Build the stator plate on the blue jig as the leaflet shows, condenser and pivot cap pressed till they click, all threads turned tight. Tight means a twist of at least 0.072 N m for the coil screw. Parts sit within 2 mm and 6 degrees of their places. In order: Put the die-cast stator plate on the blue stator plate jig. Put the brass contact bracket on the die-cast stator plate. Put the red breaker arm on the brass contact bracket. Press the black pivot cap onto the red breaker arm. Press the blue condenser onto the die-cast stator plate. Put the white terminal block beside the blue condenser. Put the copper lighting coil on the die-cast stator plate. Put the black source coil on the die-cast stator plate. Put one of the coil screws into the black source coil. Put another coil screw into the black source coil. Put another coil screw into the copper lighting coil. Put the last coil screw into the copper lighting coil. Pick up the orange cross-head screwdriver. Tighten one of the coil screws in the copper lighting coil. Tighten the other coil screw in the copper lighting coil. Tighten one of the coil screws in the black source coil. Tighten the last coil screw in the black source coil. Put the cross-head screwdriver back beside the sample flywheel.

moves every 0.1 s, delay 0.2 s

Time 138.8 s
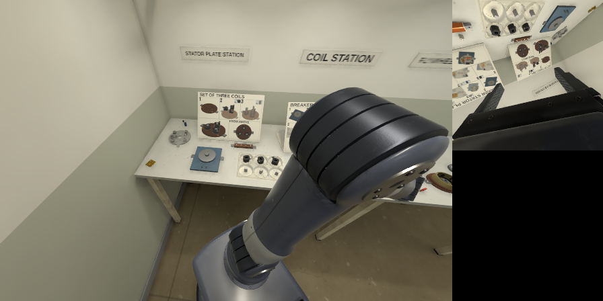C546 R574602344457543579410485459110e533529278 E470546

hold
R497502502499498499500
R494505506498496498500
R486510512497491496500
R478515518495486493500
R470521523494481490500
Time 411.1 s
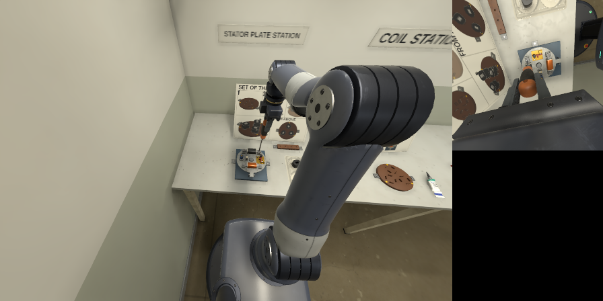C553 R543616369500600500481499402031e542532289 E506553

R501502499500511500500
R501502499500504500500
hold
hold
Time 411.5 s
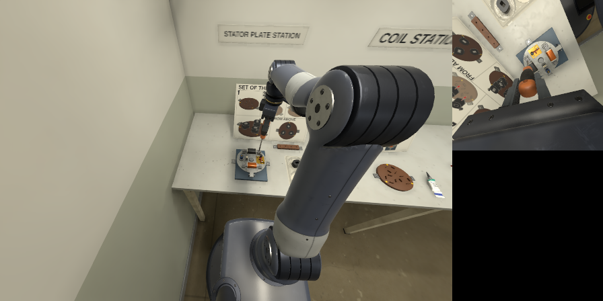C553 R543616369500600500459499409031e542532289 E506553

R501499499
R501496499500496500500
R501495499500476500500
R501497499500454500500
R500499500501444500500
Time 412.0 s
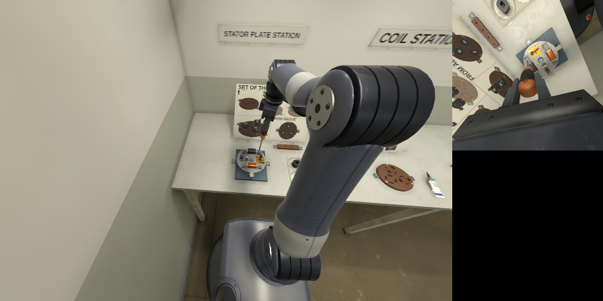C553 R544615369500600499466499406031e542532289 E506553

R500500500501442501500
R501499499500441501500
R501499499500443500500
R501499499500441500500
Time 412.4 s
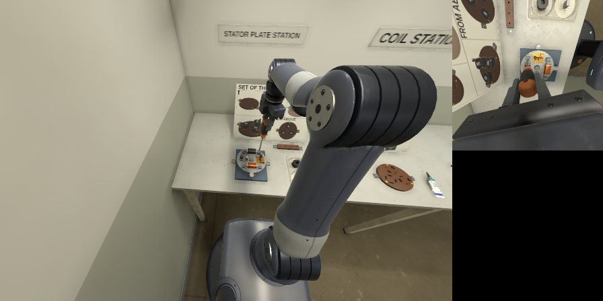C553 R544615369500600500555500417031e542532289 E506553

R500499499500442500500
R501499499500441501500
R501500500500442501500
R501500500500441500500
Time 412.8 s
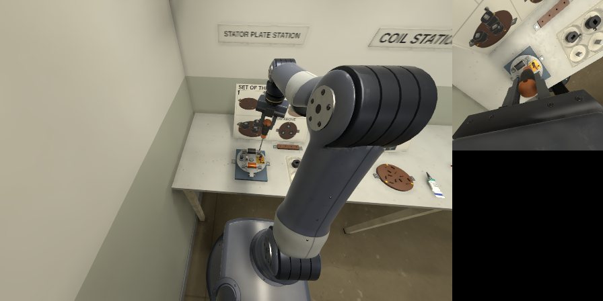C553 R544615369500600500598500478031e542532288 E506553

R500499500501442500500
R500499499501442501500
R501499499500442500500
R501499499500442500500
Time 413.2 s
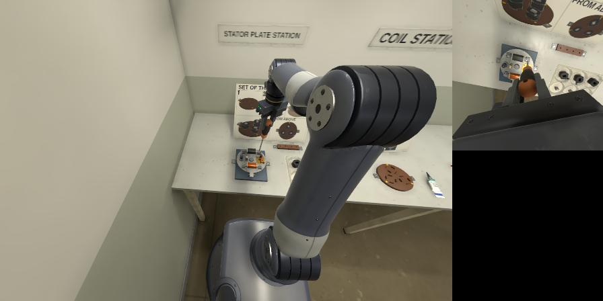C553 R544615369500600501579500562031e542532288 E506553

R500499499500441500500
R500500499500442501500
R500500500500442501500
R500499500501442500500
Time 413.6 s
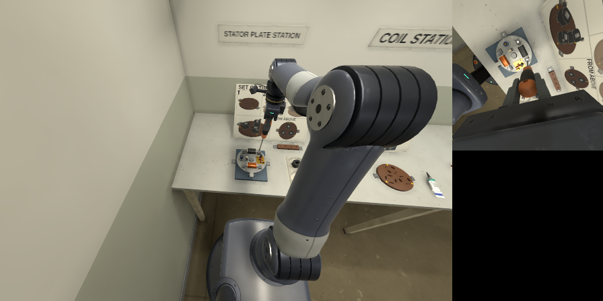C553 R544615369500600500492500600031e542532289 E506553

R500499499501441500500
R500499499500442501500
R501500499500445501500
R501503499501466500500
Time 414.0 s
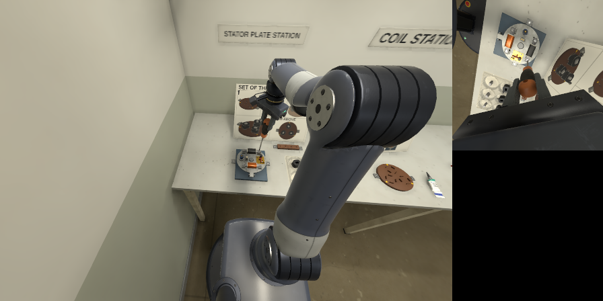C553 R543615369500600500426500567031e542532289 E506553

R501505499501491500500
R500504499500522500500
R500502500500546500500
R500502500500557500500
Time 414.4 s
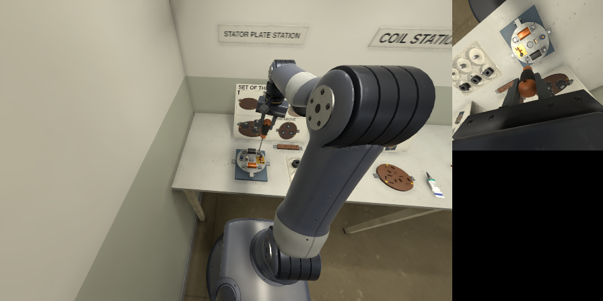C553 R544616369499600500407500537031e542532289 E506553

R501502500500560500500
R501502500500561500500
R500502499500559499500
R500502499500559499500
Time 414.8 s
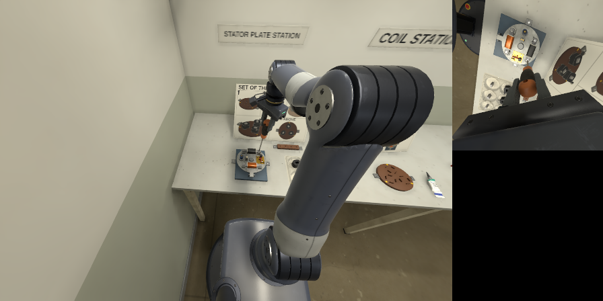C553 R544616369500600500465500593031e542532289 E506553

R501502499501559500500
R501502500501560500500
R501502500500560499500
R501502500500559499500
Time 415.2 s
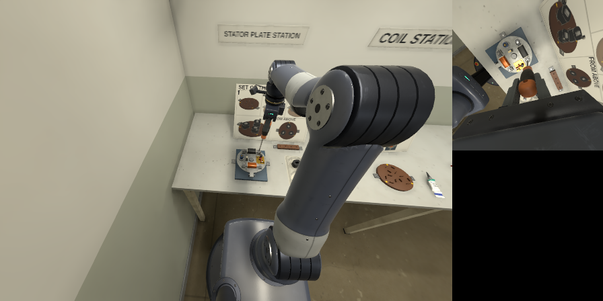C553 R544616369500600500549500587031e542532289 E506553

R501502500501560499500
R501502500501560499500
R501502500500561499500
R501502500500560499500
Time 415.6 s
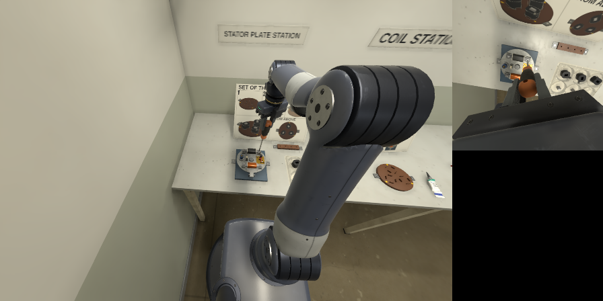C553 R544616369500600500600500508031e542532289 E506553

R501502499501560499500
R501502499501559499500
R501502499500560499500
R501502500500560499500
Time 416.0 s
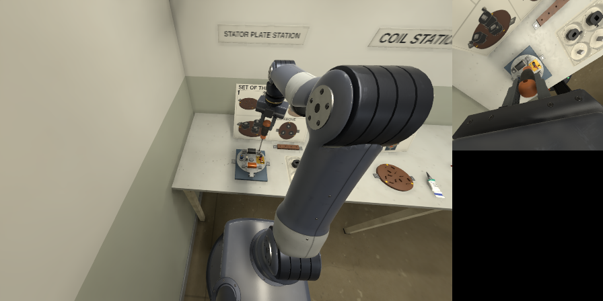C553 R544616369500600500577500436031e542532289 E506553

R501502500500561499500
R501502499500559499500
R501502499500555499500
R501499499500536499500
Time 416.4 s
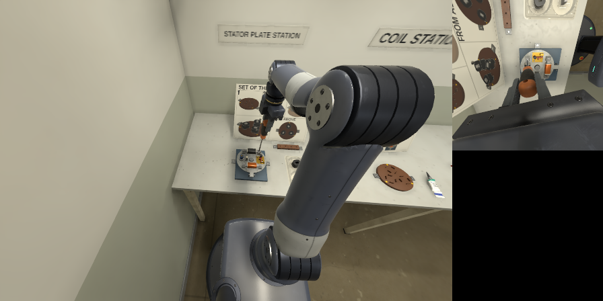C553 R543616369500600499501500400031e542532289 E506553

R501496500500510499500
R501495499500478500500
R500497499500454500500
R500499499500444500500
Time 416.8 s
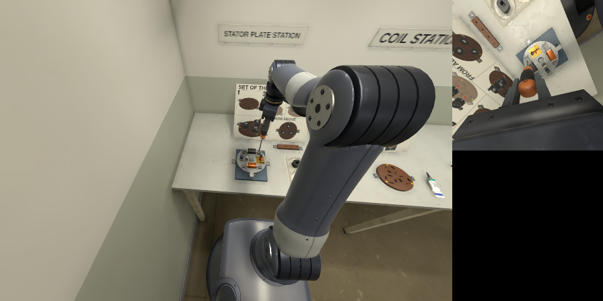C553 R544615369500600500466500406031e542532289 E506553

R501500499500443500500
R501499499500442501500
R501499500500441501500
R501499500500441501500
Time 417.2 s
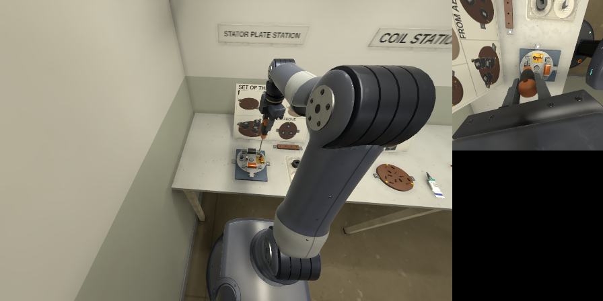C553 R544615369501600500546499411031e542532289 E506553

R501499499500442501500
R500499499501443500500
R500500499501441500500
R500500499500440500500
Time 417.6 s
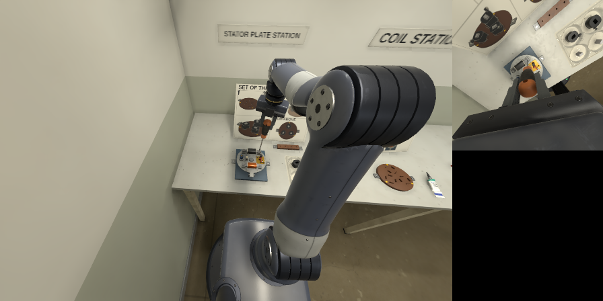C553 R544615369500600500598500478031e542532288 E506553

R501499500500442501500
R501499500500441501500
R501499499500442500500
R500499499500442500500
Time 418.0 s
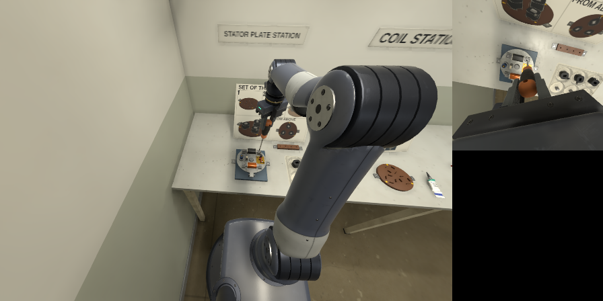C553 R544615369500600500572500570031e542532289 E506553

R500499499500442500500
R500500500501442501500
R500500500501441501500
R501499499500441500500
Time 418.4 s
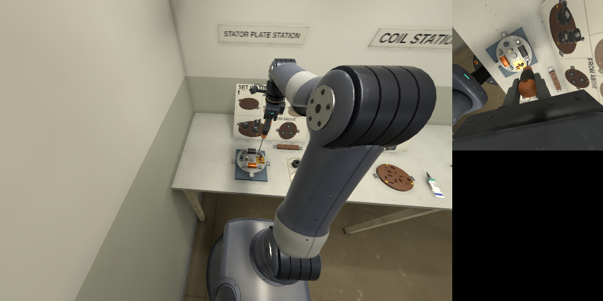C553 R544615369500600500504500600031e542532289 E506553

R501499499500441500500
R500499499501442501500
R500499499501446501500
R500499499500466500500
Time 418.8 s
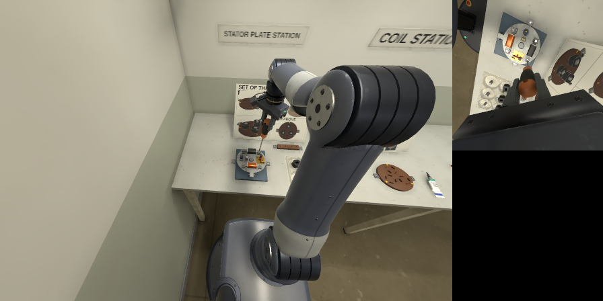C553 R544615369500600500426500567031e542532289 E506553

R500499499500488500500
R501499499500498500500
R501499499
R501500500
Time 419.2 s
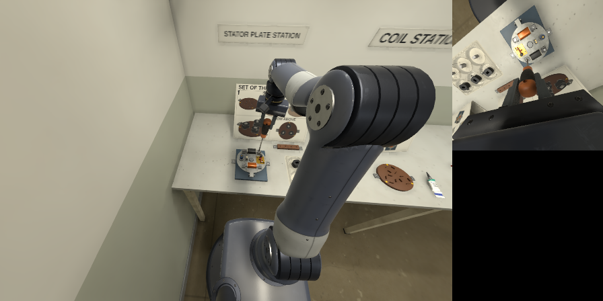C553 R543615369500600500405500531031e542532289 E506553

R500503500
R500505499500504500500
R500504499500524500500
R501502499500546500500
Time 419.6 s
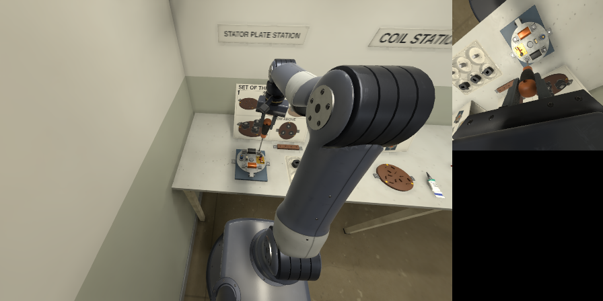C553 R543616369500600499405500532031e542532289 E506553

R501502499500556500500
R501502499500559500500
R500502500500559500500
R500502500500559500500
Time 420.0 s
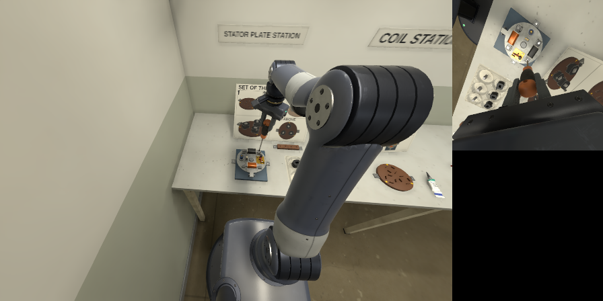C553 R544616369500600500454500589031e542532289 E506553

R500502500500558499500
R501502499501560499500
R501502499501560500500
R501502500501559500500
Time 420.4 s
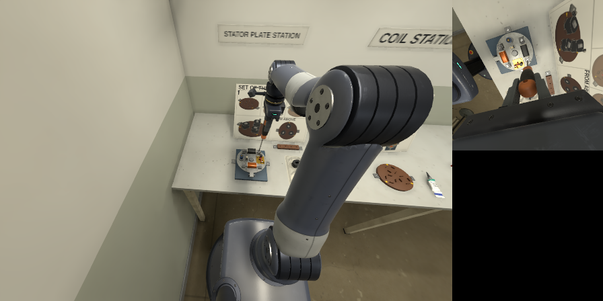C553 R544616369500600500529500596031e542532289 E506553

R501502500500559499500
R501502500500559499500
R501502500501559499500
R501502500501559499500
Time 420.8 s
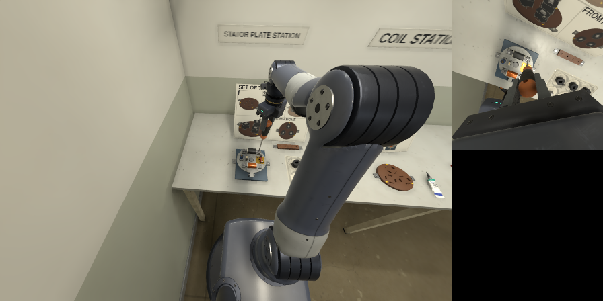C553 R544616369500600500592500540031e542532289 E506553

R501502500501560499500
R501502500500559499500
R501502499500560499500
R501502499500559499500
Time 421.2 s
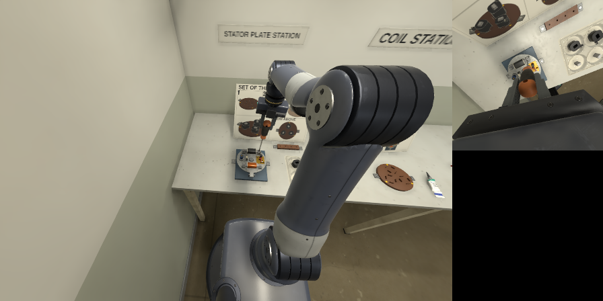C553 R544616369500600500589500455031e542532290 E506553

R501502499500560499500
R501502499500560499500
R501502499500559499500
R501502499500555499500
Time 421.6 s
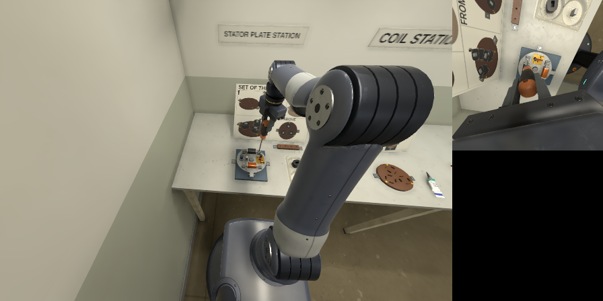C553 R543616369500600500522500402031e542532289 E506553

R501499500500534499500
R501496499500509499500
R501495499500478500500
R500497499501455500500
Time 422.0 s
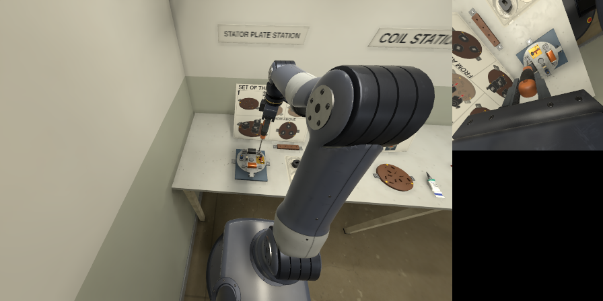C553 R543616369500600499461499408031e542532289 E506553

R500499499500444500500
R501499499500442500500
R501499500500442501500
R501499500500442501500
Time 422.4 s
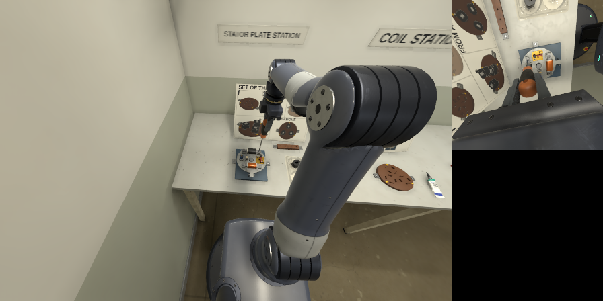C553 R543615369501600500526499403031e542532289 E506553

R501500499500443500500
R501500499500442500500
R500499499500441501500
R500499499500442501500
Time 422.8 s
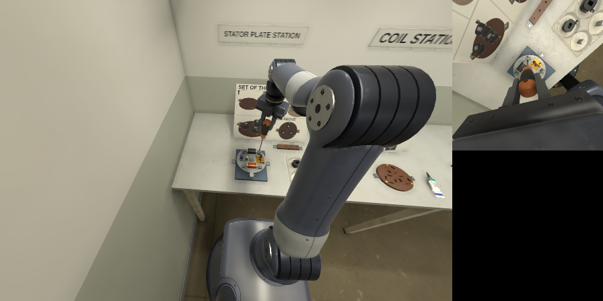C553 R544616369501600500591499458031e542532289 E506553

R501499499501441500500
R501499500501441500500
R500499500500442500500
R500500499500442500500
